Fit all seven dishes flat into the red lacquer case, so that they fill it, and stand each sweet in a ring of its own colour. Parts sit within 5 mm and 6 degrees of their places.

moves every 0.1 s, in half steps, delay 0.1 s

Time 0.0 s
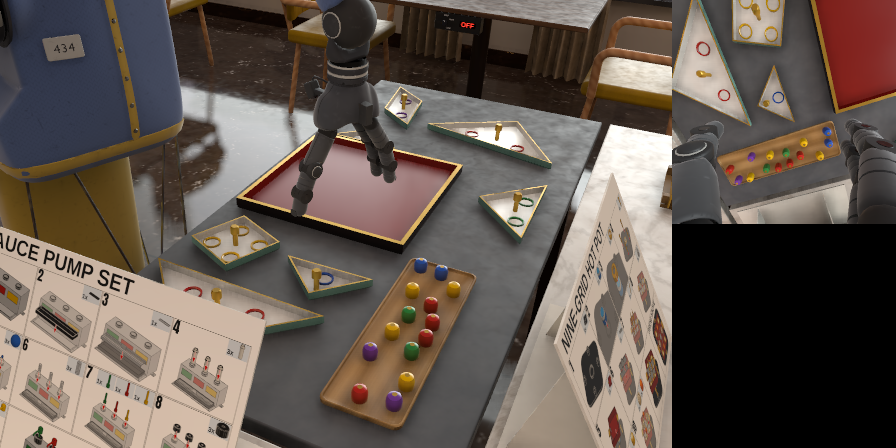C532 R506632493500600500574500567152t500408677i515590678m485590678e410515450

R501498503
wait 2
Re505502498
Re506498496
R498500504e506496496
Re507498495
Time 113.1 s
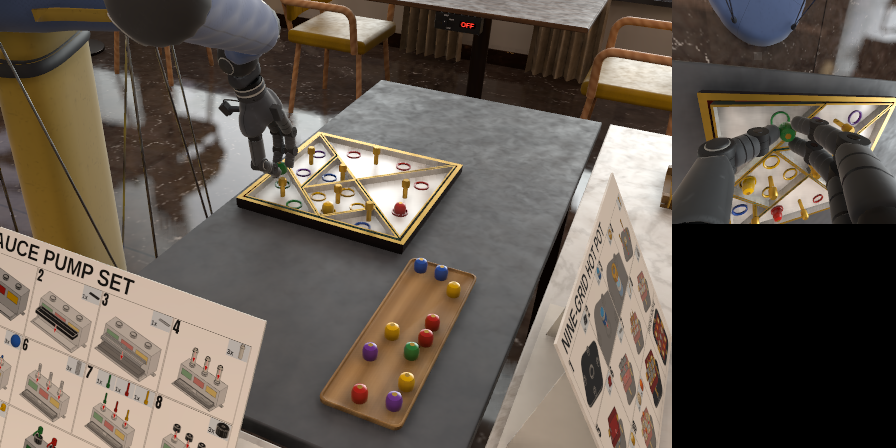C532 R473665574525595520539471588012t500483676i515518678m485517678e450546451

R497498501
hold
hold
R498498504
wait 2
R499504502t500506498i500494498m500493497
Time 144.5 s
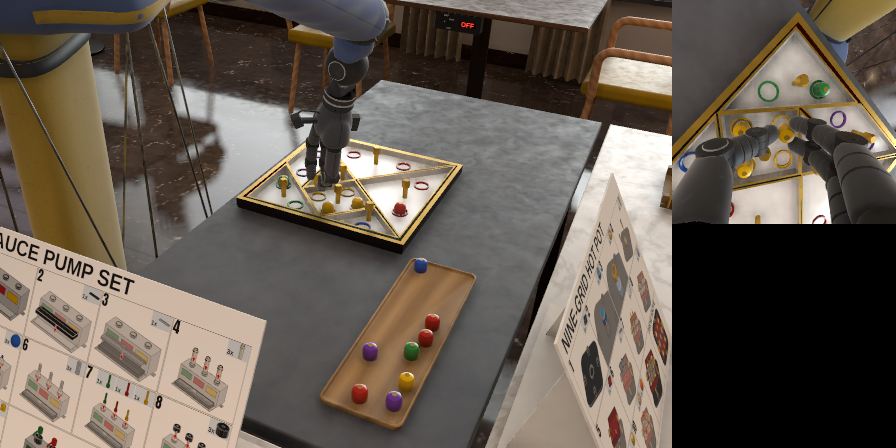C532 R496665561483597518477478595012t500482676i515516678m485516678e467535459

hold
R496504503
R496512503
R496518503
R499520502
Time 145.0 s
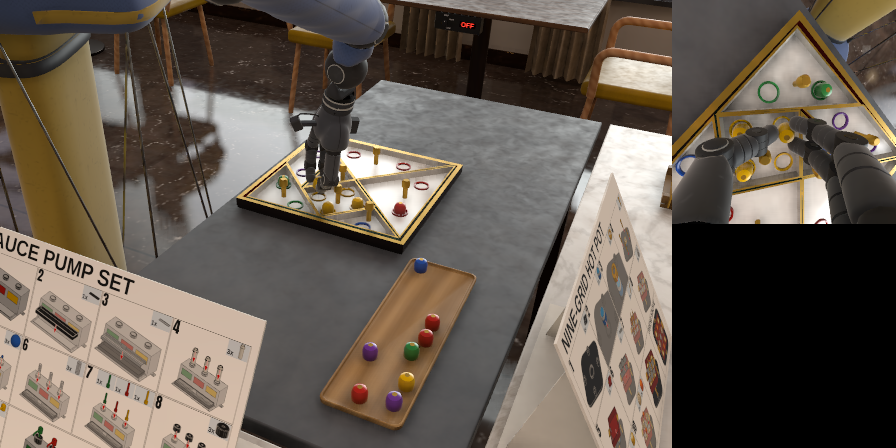C532 R496667561483597518477478595012t500482676i515516678m485516678e467536459

R499518502t500506498i500496499m500494498
R498514504
R498510504
R499506502t500505498i500497499m500495498
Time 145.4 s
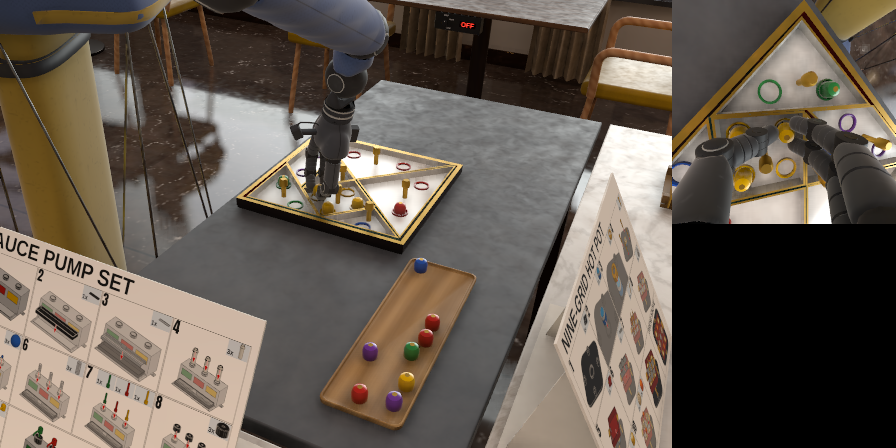C532 R496671561483597519477478595012t500482676i515516678m485516678e468539460

Rt500502500i500499500m500498500
Rt500499500i500501500m500501500
Rt500497500i500502500m500502500
Rt500496500i500503500m500503500
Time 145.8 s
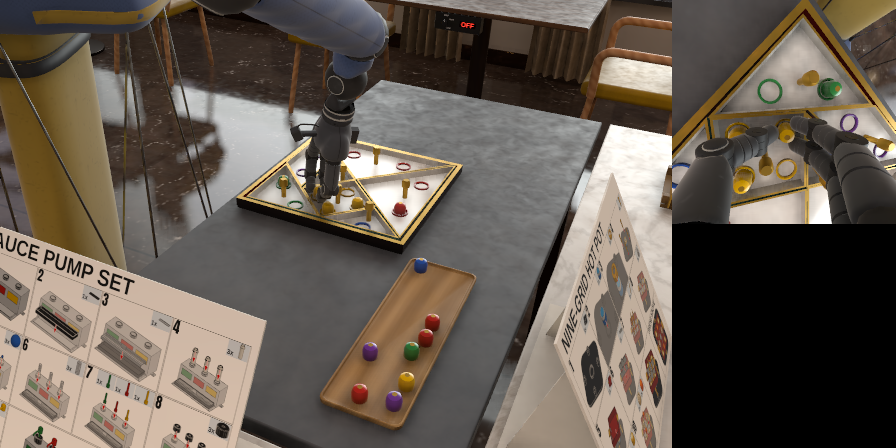C532 R496672561483597518477478595014t500481676i515517678m485517678e468539460

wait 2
Rt500497501
Rt500497501
Rt500496501
hold
Rt500496501
hold
R497498501
R497492501t500496501
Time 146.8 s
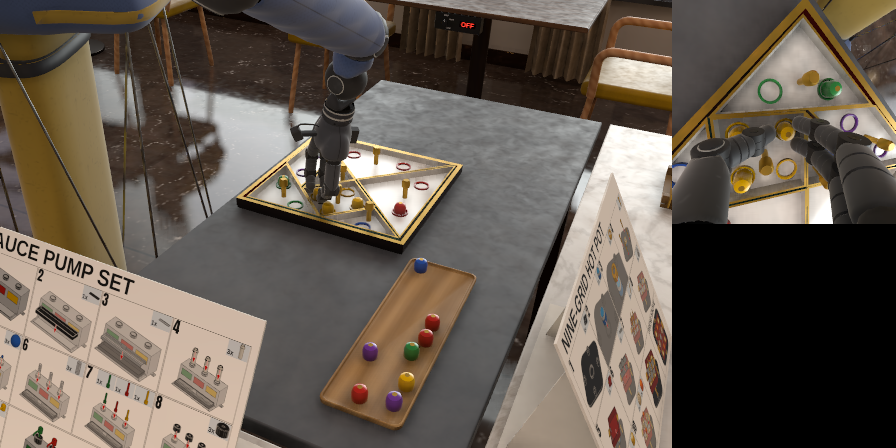C532 R496672561483597518477478595019t500478676i515520678m485520679e468539460

R497482501
R498460504t500500501i500502499m500502499e496476494
R499440497500502500500t500502500i500502500
R505436467498504499500m500502500
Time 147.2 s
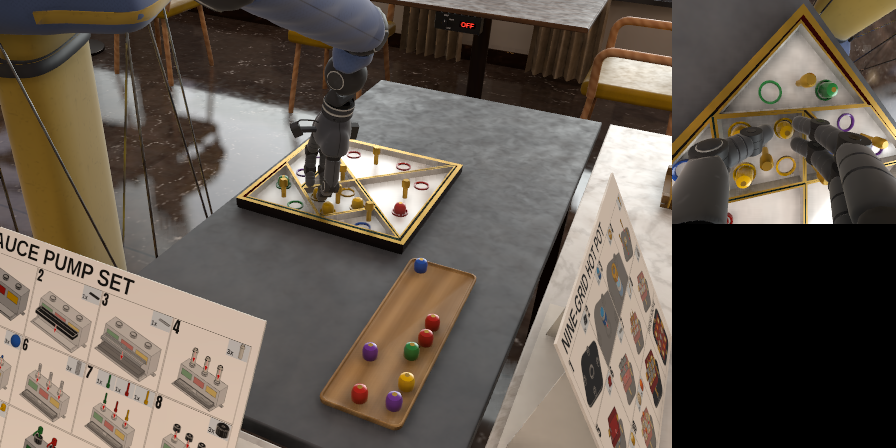C532 R496668561483597518477478595023t500475677i515520678m485520678e467537460

R511444427498508499500
R517464397497512496500e419466447
R519486380496516496500t500498500i500502500m500502500e414474449
R522496375493518496500e416482454
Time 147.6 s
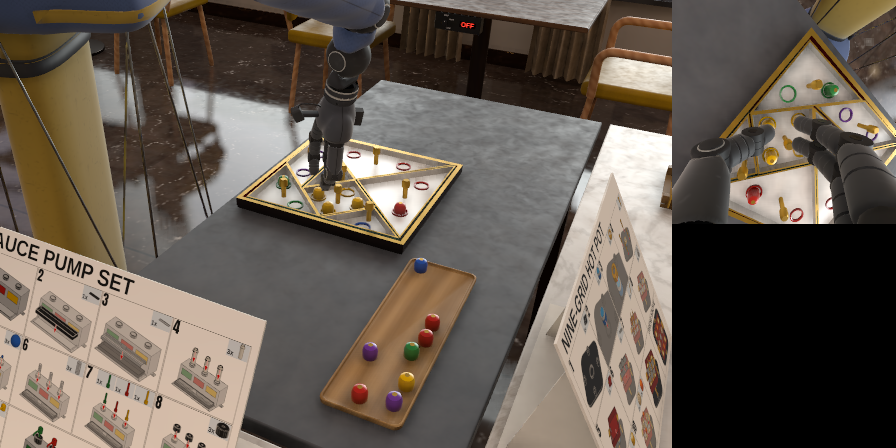C532 R498657548486597518482479596023t500476677i515522678m485522678e455529451

R523498377493520496500e419488460
R522496379493518496500e426492468
R521496376493518496500e430490470
R521496376494518495500e438490476
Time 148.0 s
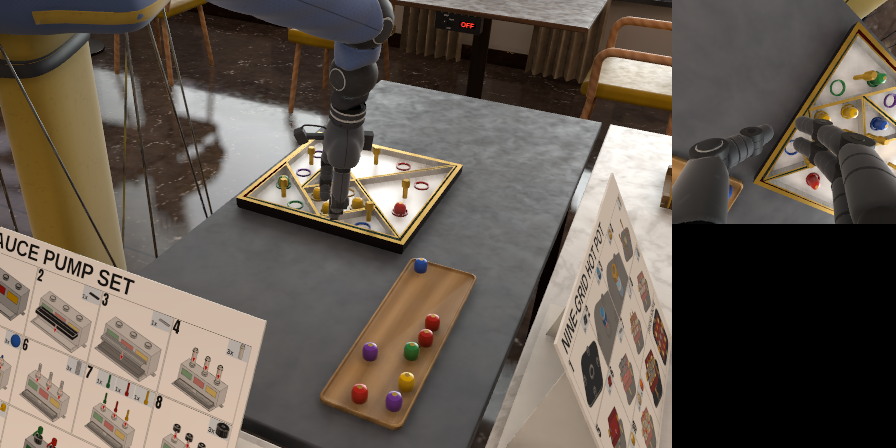C532 R503657521491598516495483598027t500475677i515524678m485524678e439526443

R521498376492520494500e439498479
R522494373491520496500e448490483
R522500375491518496500
R523498377491518496500
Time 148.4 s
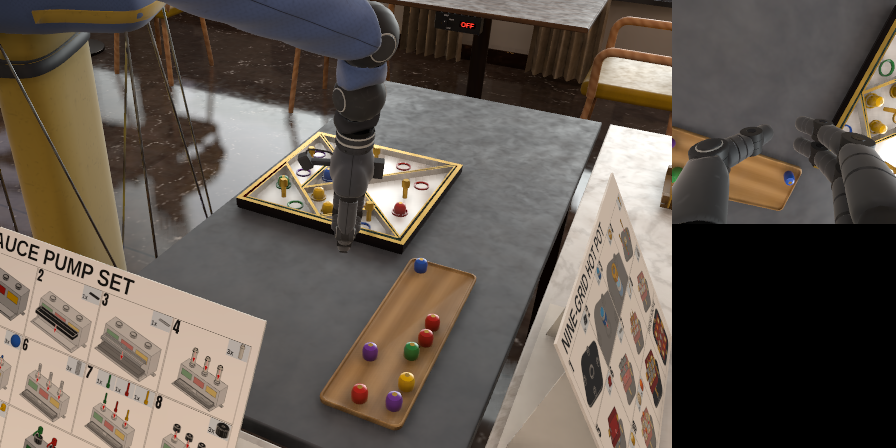C532 R508657494496599513509487599027t500474677i515524678m485524678e426524438

R521496376491520496500
R522496379493518496500
R521498376492518498500e492496498
R520506387492516498500e499498502
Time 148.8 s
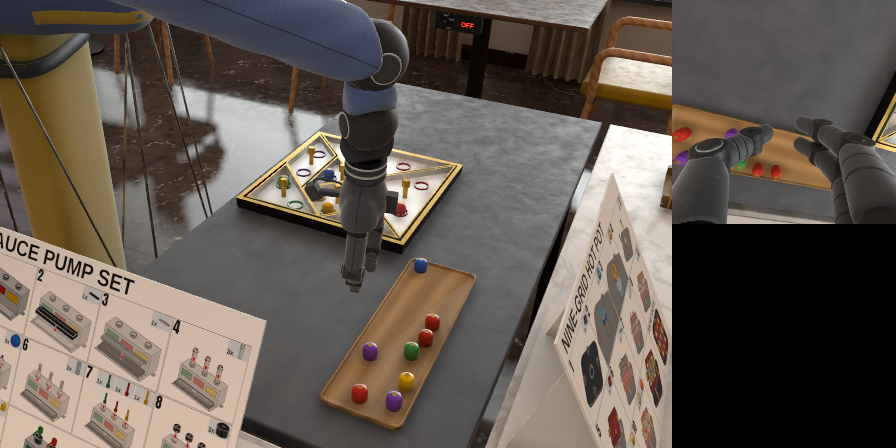C532 R513657468499600509522491597027t500474677i515524678m485524678e419524436

R519518402493512496500e510502503
R509534440495508497500
R504542473
R500532496
